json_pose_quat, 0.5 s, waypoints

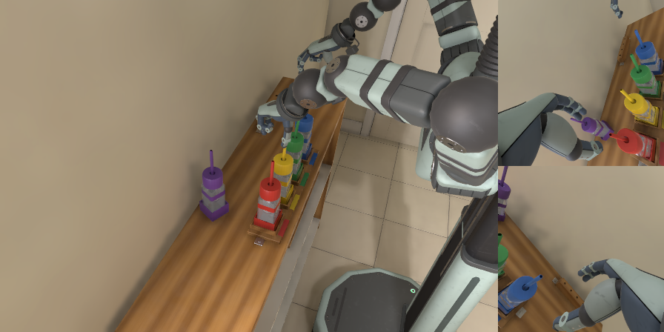R 440 -158 283, 1 0 -100, 100 0 1, 70, tips 12 -2 105, 20 80 105, 5 80 105, -8 34 55. L 442 192 310, 0 0 -100, -87 50 0, 46, tips 12 -10 104, 20 -68 105, 6 -68 105, -8 -34 55. Base. Camera 245 875 875, 26 -69 -68, -93 -37 2
{"right": {"position": [0.440, -0.158, 0.283], "rotation": [0.004, 0.706, 0.708, 0.002], "gripper": 0.070, "thumb": [0.012, -0.002, 0.105], "index": [0.020, 0.080, 0.105], "middle": [0.005, 0.080, 0.105], "ring": [-0.008, 0.034, 0.055]}, "left": {"position": [0.442, 0.192, 0.310], "rotation": [0.000, 0.502, -0.865, 0.002], "gripper": 0.046, "thumb": [0.012, -0.010, 0.104], "index": [0.020, -0.068, 0.105], "middle": [0.006, -0.068, 0.105], "ring": [-0.008, -0.034, 0.055]}, "base": [0.000, 0.000, 0.000]}

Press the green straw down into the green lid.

{"right": {"position": [0.441, -0.124, 0.278], "rotation": [0.007, 0.657, 0.753, 0.000], "gripper": 0.056, "thumb": [0.012, 0.006, 0.105], "index": [0.020, 0.073, 0.105], "middle": [0.005, 0.071, 0.105]}, "left": {"position": [0.442, 0.191, 0.310], "thumb": [0.012, -0.009, 0.104], "middle": [0.006, -0.069, 0.105]}}
